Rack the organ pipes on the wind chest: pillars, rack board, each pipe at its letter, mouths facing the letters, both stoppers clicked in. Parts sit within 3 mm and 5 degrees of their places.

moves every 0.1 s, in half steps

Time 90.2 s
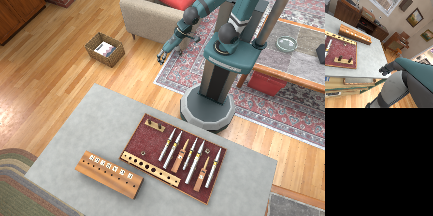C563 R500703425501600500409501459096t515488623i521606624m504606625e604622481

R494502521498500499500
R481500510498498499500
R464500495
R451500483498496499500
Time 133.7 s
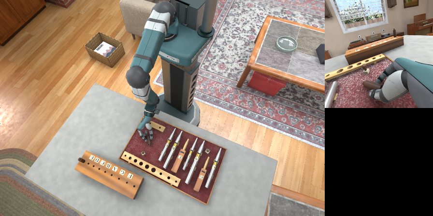C563 R464784341532559426408500460008t515531625i515563626m506543574e465670373

hold
Rt500503499m500500497
Rm500500497
hold
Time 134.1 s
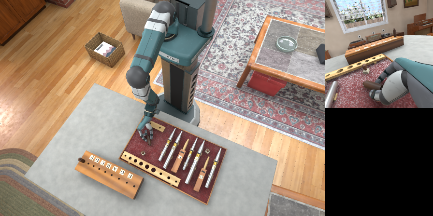C563 R464784341532559426408500460008t515530624i515562625m506544571e465670373

hold
R500486500t500505499i500496499m500500499
R500472500i501496499m500500498
R500462500504496506500
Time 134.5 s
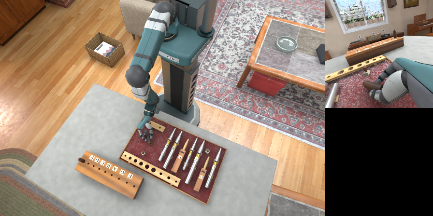C563 R464781341532559426408500460008t515531624i515562625m506544569e465667372

R499462497508492512500i501495499m500500498
R500470494517486517500m500500498
R502480490523482524500
R504486491526476527500t501505499
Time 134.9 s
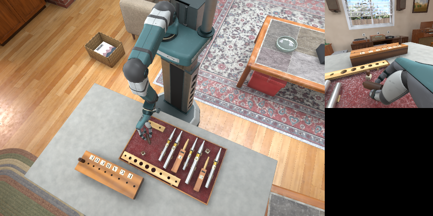C563 R463775341530571436413494452007t515531624i516562625m506544567e465656372

R504488491527474530500
R502488490528472528500
R502488488526472527500
R504488489526470527500
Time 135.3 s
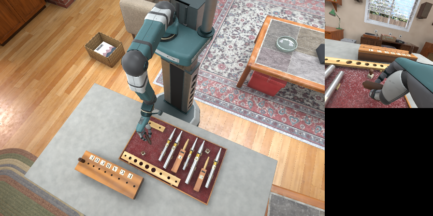C563 R463773339524587457426488434007t515531624i516562625m506544566e466645372

R504488491526468527500
R504488491527468525500
R504488491525468524500
R502488488524466522500
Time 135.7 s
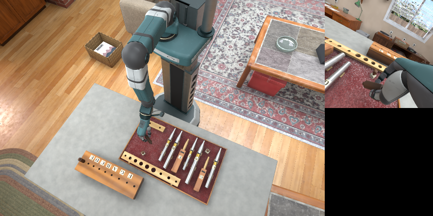C563 R464772338516596477444490418007t515531624i516562625m506544566e468636373

R504490489524466522500
R504490491524464522500
R504490491519462522500
R505490493514462525500
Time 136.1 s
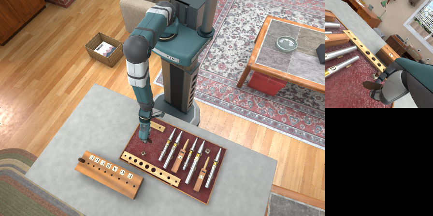C563 R464770337502600496468497405007t515531624i516562625m506544566e471630374

R504492495507462526500
R504492495505462527500
R506492496505462527500
R506494496505462527500
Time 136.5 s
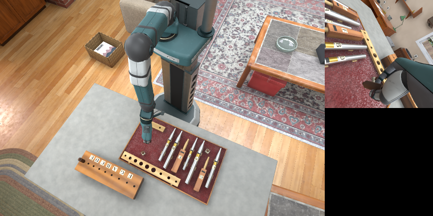C563 R464768336480598500500500400007t515531624i516562625m506544566e473628374

R506494496503462527500
R506494496503462527500
R505494498504462529500
R505494498504462529500
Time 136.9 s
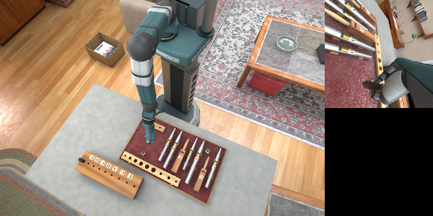C563 R464767335464593495524504403007t515531624i516562625m506544566e475627374

R505494498502462529500
R503494499501466526500
R503496499502472522500
R503498499502478518500
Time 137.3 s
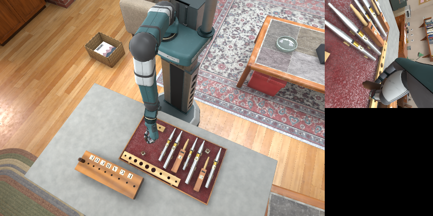C563 R464765334447583484549514414007t515531624i516562625m506544566e477627373

R501498498501484513500
hold
hold
R499500502500500500500
hold
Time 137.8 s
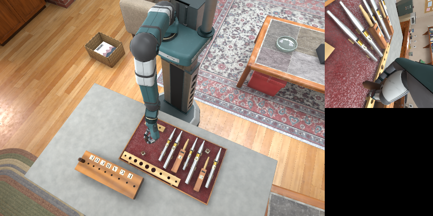C563 R464765334443580480554518418007t515531624i516562625m506544566e478627373

R500498500
R500486500
R500470500
R498454495t502504499
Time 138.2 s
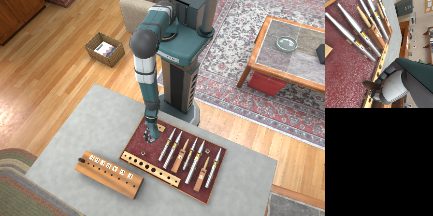C563 R464760334443580480554518418007t515531624i516562625m506544566e478624374

R496444483
R488448453
R480462422500502500500
R473478402
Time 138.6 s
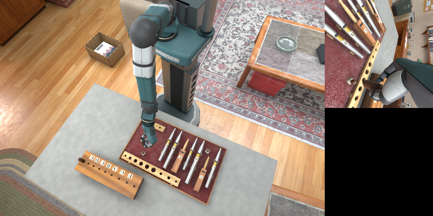C563 R461751322443580480553518417007t517531624i516562625m506544566e478617378

R472488393498502499500
R474494394498502499500
R476496395498502499500
R476502395498502499500
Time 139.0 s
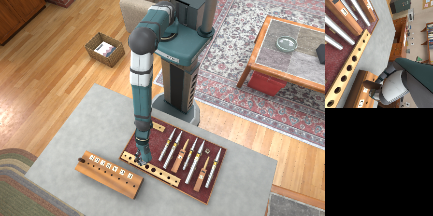C563 R455750299443580481552517416007t517531624i516562625m506544566e477623375

R476508395498502499500
R479520404498502499500
R483530421
R489530440
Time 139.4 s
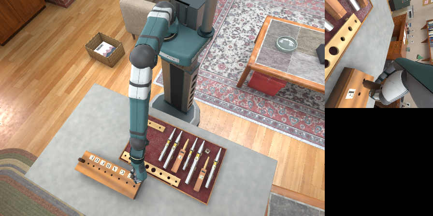C563 R450754280444580482551517416007t517531624i516562625m506544566e475638371

R491526456
R493522467498500499500
R495518474t499505499
R499510485
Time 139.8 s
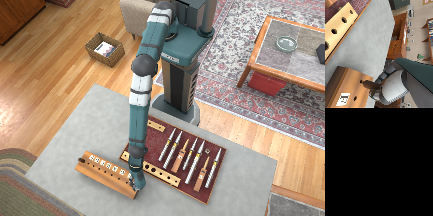C563 R449758274444581482551516416007t516531624i516562625m506544566e475649369

hold
hold
hold
R500504500
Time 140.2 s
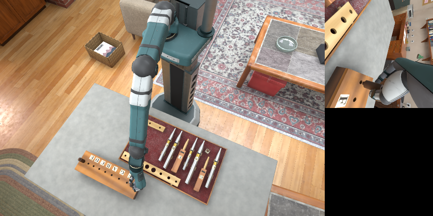C563 R449759273444580481551516416007t515531624i516562625m506544566e475650369

R500510500499498502500
R501512503
R501512503
R502512501
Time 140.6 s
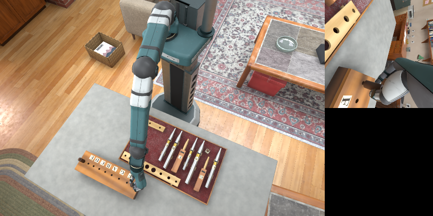C563 R449761273443580480552516416007t515531624i516562625m506544566e475652369

R500510500
R500506500
hold
hold
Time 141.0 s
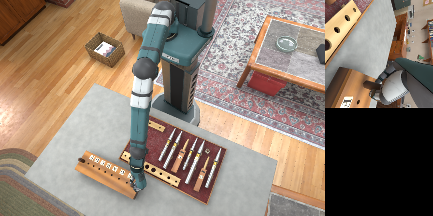C563 R449762273443580480552516416007t515531624i516562625m506544566e475653369

hold
R500504500502500501500
R500508500
hold
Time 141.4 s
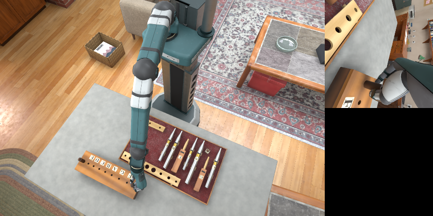C563 R449764273443580481552517416007t515531624i516562625m506544566e475654369

hold
R500500500500500500500
hold
Rt501503499i500497499
Rt500501500i500499500
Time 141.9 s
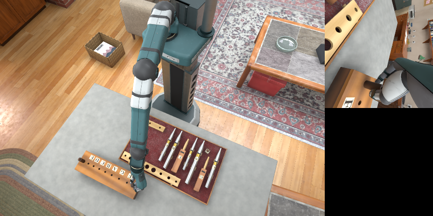C563 R449764273443580481552517416008t515531624i516563625m506544566e475655369

Rt500499500i500501500
Rt500497500i500503500
Rt500495500i500505500
Rt500495500i500506500m500499503
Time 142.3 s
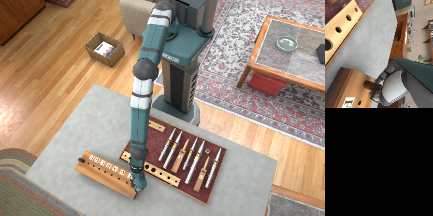C563 R449764273443580481552517416013t515527624i516566625m506544566e475655369

Ri500504500m500500505
Rm500500505
Rm500500505
Rm500500502
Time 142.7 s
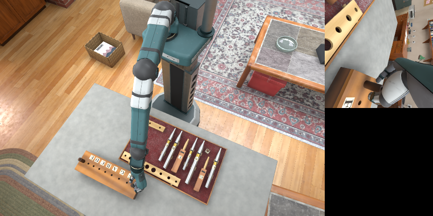C563 R449764273443580481552517416017t515525624i516570625m506543573e475655369

Rm500500502
hold
Ri499500500
R499496502
R499486502
R500472500
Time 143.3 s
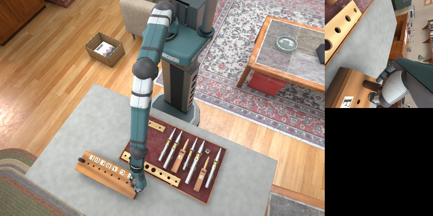C563 R449762273443580481552517416017t515525624i515570625m506543574e475653369

R500460500
R500450500
R498448499
R498450499
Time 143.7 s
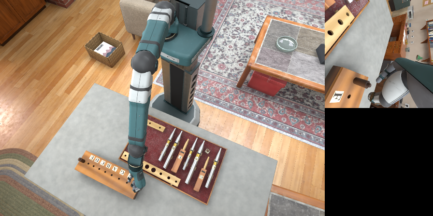C563 R449753273443580481552517416017t515525624i515570625m506543574e475644369

R499460502
R499472502
R498484499
hold
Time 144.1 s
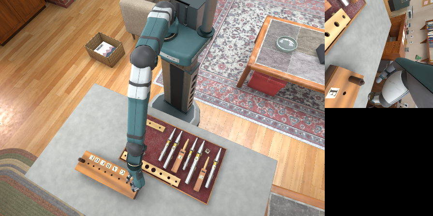C563 R449746273443580481552517416017t515525624i515570625m506543574e476639370

hold
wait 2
Rt500496501i500505501m500500505
Rt500485502i500516502m499502520
Rt500473501i503526501m497522542
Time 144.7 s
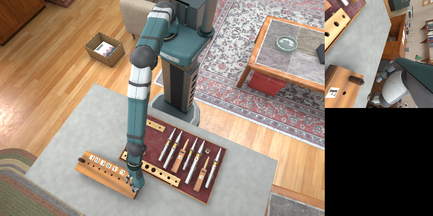C563 R449746273443580481552517416020t515523625i515573626m506543577e475639370

Rt500469498i506529498m497555545
Rt500477497i505520497m497554530
Ri504510497m500540510
Rm501519500
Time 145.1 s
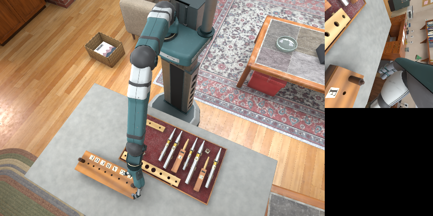C563 R449746273443580481552517416096t515490624i520604625m503597626e476639370

hold
hold
R504504506498508493500t500506501i500499500m500497500
R510510512497516486500t500516501i500491500m500488500
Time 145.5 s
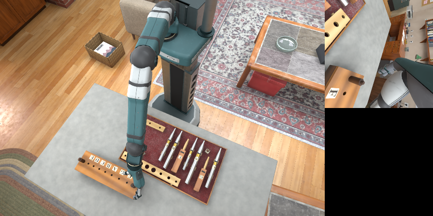C563 R449747273444581482550516415096t515490623i521600626m504605625e476639370

R514518520496524477500
R518522526494532472500t500512500i500494499m500489500
R520526531493538467500t500511500i500493499m500488500
R521528534493540463500t500507500i500490500m500488500
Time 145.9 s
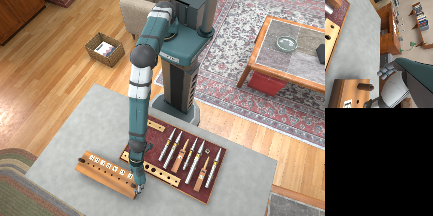C563 R454751279458590489532503405069t515507624i521590626m504590626e476638371

R521530534493542463500t500506500i500490500m500490500
R521532534493542463500t500504500i500496500
R523532536493542463500t500499500i500501500m500499500
R522532538493542463500t500504500i500498500m500498500
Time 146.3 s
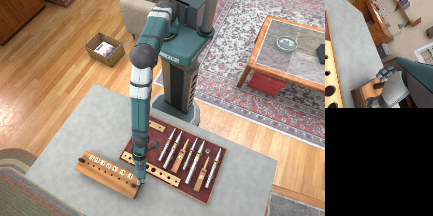C563 R459758286482598493501493400054t515513624i521582626m504581626e476637371

R523532536495542464500t500501500m500499500
R521532536495542464500t500503500m500498500
R520530533494538466500t500500499m500500499
R516526530494534470500t500499500
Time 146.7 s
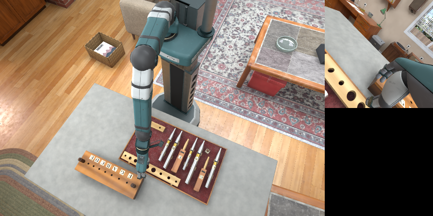C563 R465765294506599490469492405050t515514624i521580626m504579625e476639370

R513518522496524477500t500499500
R509512516497516486500
R505508508498508493500
Rm500500501
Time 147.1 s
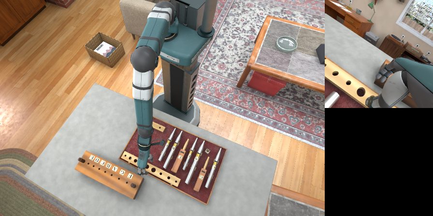C563 R467768297516598486456495410052t515513624i521580626m504580625e476640370

R500500500
R500500500500500500500
R499502502
R499518502
R499534502
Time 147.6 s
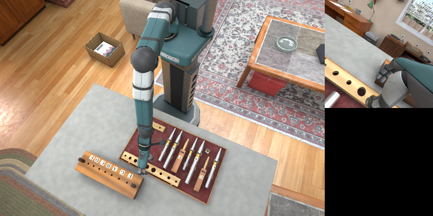C563 R467769297516598486456495411052t515513624i521580626m504580626e476641370

R500538500
R500534500
R500530500
R499528502
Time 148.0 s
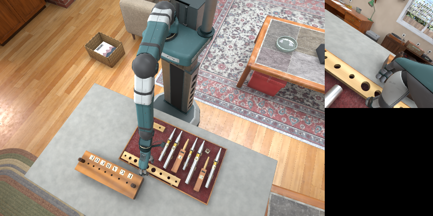C563 R467777297516598486456495411052t515513624i521580626m504580626e476648369

R499526502
R498522499
R498514499
hold
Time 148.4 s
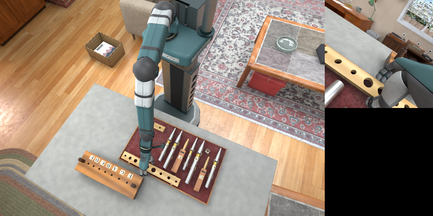C563 R467782297516598486456495411051t515513624i521580626m504579625e476653369

hold
Rt500505500i500495500m500495500
hold
Rt500505500i500495500m500495500
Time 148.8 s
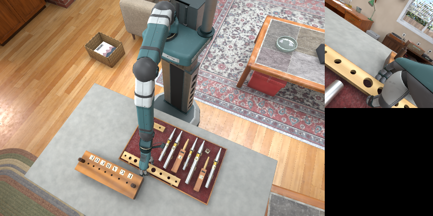C563 R467782297516598486456494411044t515517624i521576626m504576625e476653369

Rt500504500i500494500m500495500
R502502501t500499500i500493500m500495500
Ri500499500m500495500
Rt500504500i500497499m500500499
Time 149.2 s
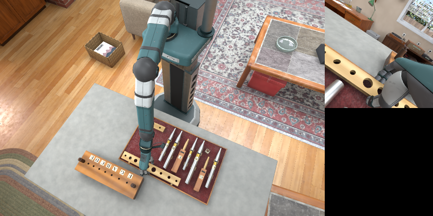C563 R467782298516598486456495411042t515516625i521572626m504573625e476653369

Rt501512498i500494498m500500499
Rt501518497i500490498m500498499
Rt501518497i500489498m500496499
Rm500495499
hold
Ri499488497
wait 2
R500488500
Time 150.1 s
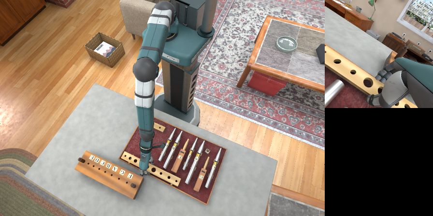C563 R467782297516598486456495411039t515519624i521572625m504573625e476653369

R500476500
R500464500
R499458502
R500448500
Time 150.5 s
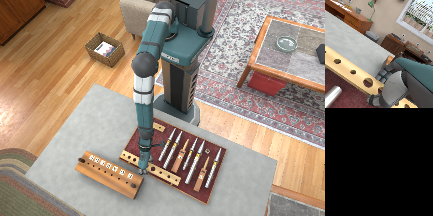C563 R467774298516598486456494411039t515518624i521572625m504573625e476646369

R500444500
R500450500
R500464500
R500482500
